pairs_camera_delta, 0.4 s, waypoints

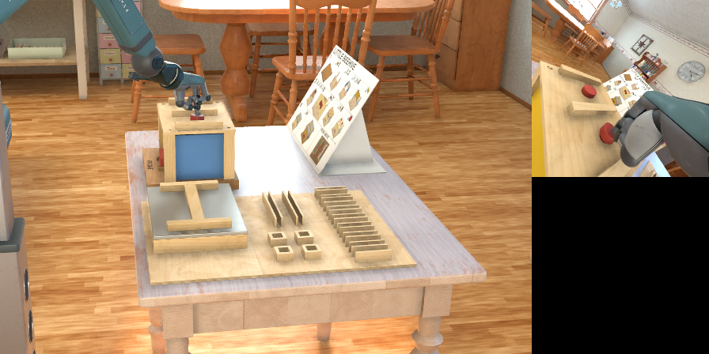R -176 -167 2071, 18 81 56, 64 -53 56, 0, tips 21 44 80, 17 50 125, 6 43 74. Base. Camera 804, 2 -93 -37

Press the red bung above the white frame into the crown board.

position x=+0 y=+17 z=+5 rotation rx=-0.5 ry=-0.2 rz=+0.3 thumb thumb_x=+0 thumb_y=+1 thumb_z=+0 index index_x=+0 index_y=-1 index_z=+0 middle middle_x=+0 middle_y=+0 middle_z=+0 | base forward=+0 left=+0 turn_left=+0.0
